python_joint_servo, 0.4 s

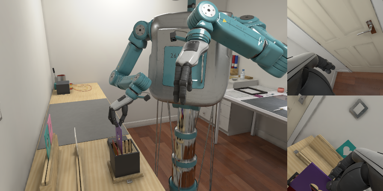R joints 5 33 -47 126 -17 -109 90, 319 -241 250, 4 -8 -100, 69 -72 8, 0, tips 15 40 124, 21 53 125, 4 54 125. L joints 67 24 -55 101 38 -99 55, 526 108 489, 0 0 -100, -100 0 0, 96, tips 15 12 123, 21 -106 124, 4 -106 125. Torso joints 560. Base. Camera 1050 232 635, -87 -41 -28, -42 91 -1
right.servo_j([0.094, 0.569, -0.817, 2.200, -0.298, -1.911, 1.571])
right.gripper.move(0.000)
right.move_thumb(0.015, 0.040, 0.124)
right.move_index(0.021, 0.053, 0.125)
right.move_middle(0.004, 0.054, 0.125)
left.servo_j([1.175, 0.414, -0.952, 1.755, 0.659, -1.720, 0.956])
left.gripper.move(0.096)
left.move_thumb(0.015, 0.012, 0.123)
left.move_index(0.021, -0.106, 0.124)
left.move_middle(0.004, -0.106, 0.125)
torso.move(0.560)
base.move(0.000, 0.000, 0.000)

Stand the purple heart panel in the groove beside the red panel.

right.servo_j([0.085, 0.568, -0.820, 2.179, -0.304, -1.886, 1.582])
right.move_thumb(0.017, 0.053, 0.119)
right.move_index(0.020, 0.043, 0.121)
right.move_middle(0.005, 0.050, 0.124)
